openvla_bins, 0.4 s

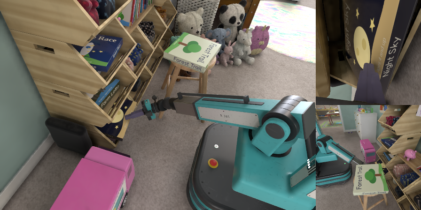R -189 76 1281, -94 32 9, 31 72 62, 0. Camera 1157, 7 -68 -73

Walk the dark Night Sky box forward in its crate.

127 117 118 128 128 128 0
